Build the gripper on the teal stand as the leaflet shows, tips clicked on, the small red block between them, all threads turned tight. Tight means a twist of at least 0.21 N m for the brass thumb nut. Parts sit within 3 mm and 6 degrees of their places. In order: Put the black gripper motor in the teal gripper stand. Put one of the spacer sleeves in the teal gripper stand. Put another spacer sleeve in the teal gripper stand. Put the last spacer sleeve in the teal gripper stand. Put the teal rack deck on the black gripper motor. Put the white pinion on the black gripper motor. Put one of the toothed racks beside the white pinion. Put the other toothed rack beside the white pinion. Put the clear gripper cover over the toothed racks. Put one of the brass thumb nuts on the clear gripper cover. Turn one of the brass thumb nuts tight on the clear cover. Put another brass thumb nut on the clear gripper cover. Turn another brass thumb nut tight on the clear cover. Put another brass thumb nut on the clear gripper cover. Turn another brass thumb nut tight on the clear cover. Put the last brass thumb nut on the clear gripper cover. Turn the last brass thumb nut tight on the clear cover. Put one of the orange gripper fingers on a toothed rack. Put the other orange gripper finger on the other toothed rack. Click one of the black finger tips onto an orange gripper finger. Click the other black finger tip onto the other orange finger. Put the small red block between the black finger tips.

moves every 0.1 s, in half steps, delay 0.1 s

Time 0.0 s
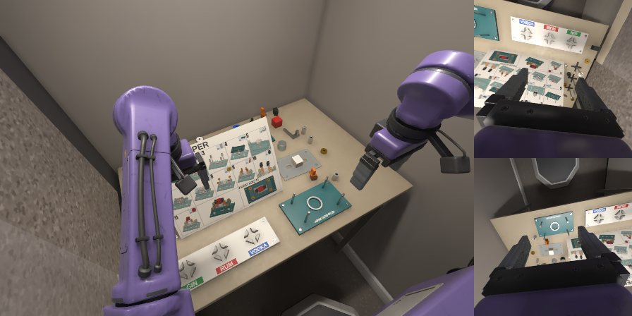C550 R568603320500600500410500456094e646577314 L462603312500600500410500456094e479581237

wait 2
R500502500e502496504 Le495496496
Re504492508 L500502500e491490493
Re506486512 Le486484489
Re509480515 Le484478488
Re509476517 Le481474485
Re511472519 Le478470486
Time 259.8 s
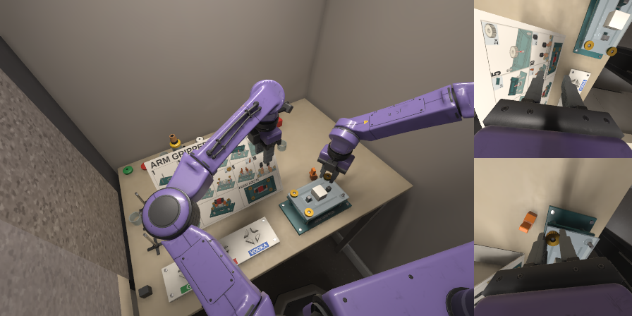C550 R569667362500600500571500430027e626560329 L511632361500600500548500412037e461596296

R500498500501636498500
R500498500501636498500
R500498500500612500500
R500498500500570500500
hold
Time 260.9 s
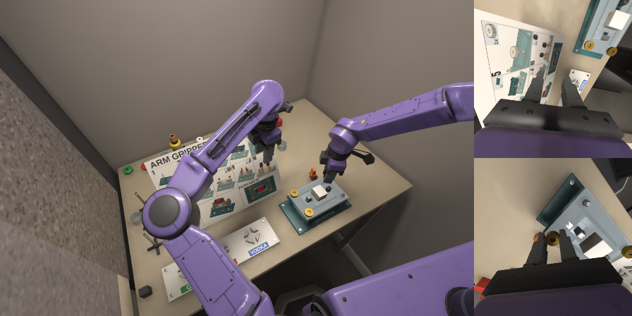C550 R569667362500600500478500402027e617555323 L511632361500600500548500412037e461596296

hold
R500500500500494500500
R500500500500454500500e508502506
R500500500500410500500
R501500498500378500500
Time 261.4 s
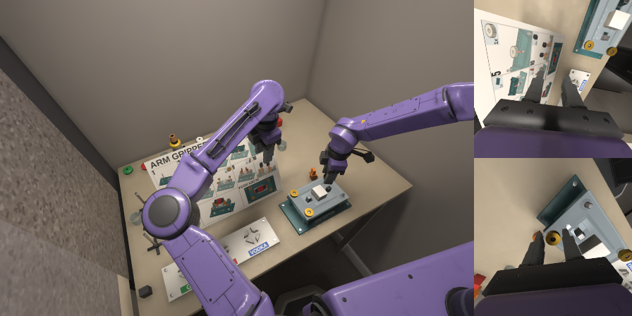C550 R569667363500600500492500400037e617556323 L511632361500600500548500412037e461596296

R500500500500366500500
R502500501500362500500
R502500501500360500500e535520524
R500500500500360500500
R500500500500360500500
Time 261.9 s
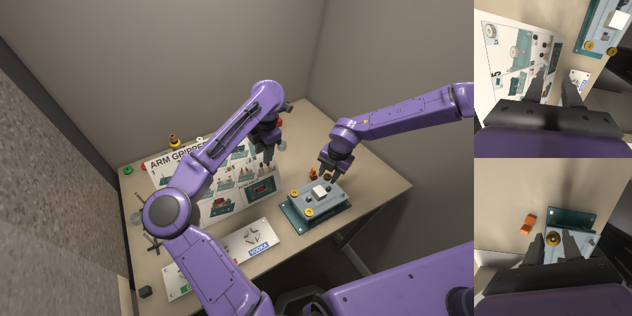C550 R569667363500600500579500439037e626560329 L511632361500600500548500412037e461596296

R500500500500360500500
R500500500500362500500e526520515
R500500500500362500500
R500500500500360500500
R500498500500360500500
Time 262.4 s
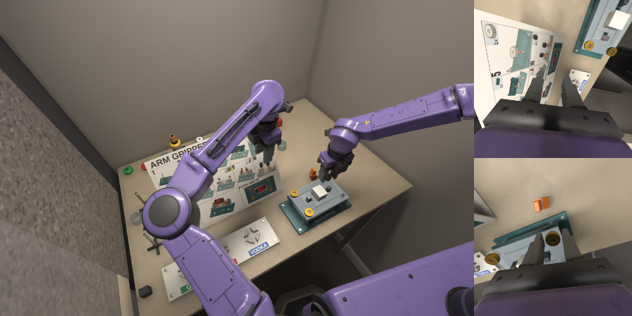C550 R569667362500600500593500536037e631564333 L511632361500600500548500412037e461596296

R500500500500360500500e519516512
R500500500500360500500
R500500500500360500500
R500500500500360500500
R500500500500360500500e512514508
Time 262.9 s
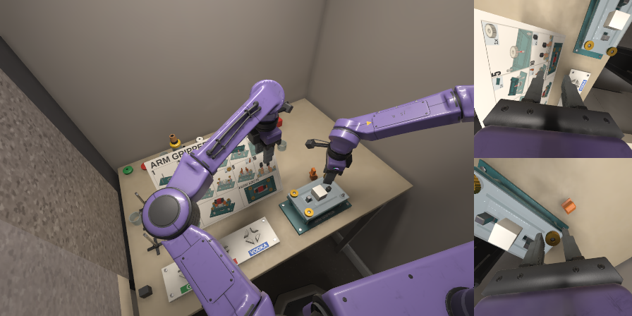C550 R569667363500600500517500599037e635568335 L511632361500600500548500412037e461596296

R501500498498360499500
R501500498498360499500
R500500500500360500500
R500500500500368500500e509510505
R500500500500406500500
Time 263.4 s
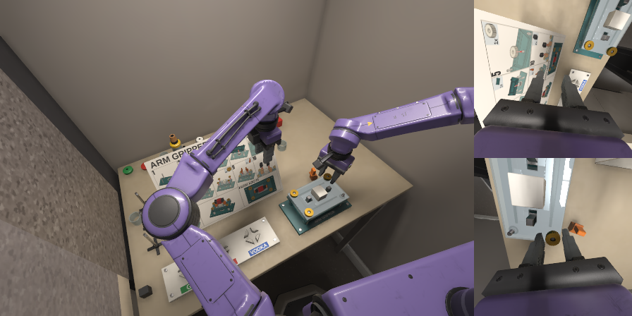C550 R569667363500600500424500565037e638571337 L511632361500600500548500412037e461596296

hold
hold
R500500500500496500463
hold
hold
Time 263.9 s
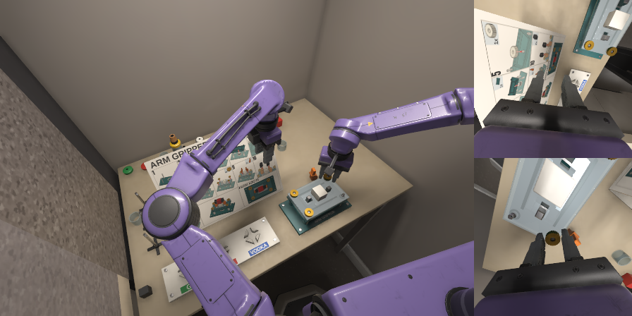C550 R569667363500600500408500538027e639572337 L511632361500600500548500412037e461596296

hold
R500500500500508500500
R500500500500546500500
R500500500500590500500
R500500500500624500500e491488495
R500500500500636500500
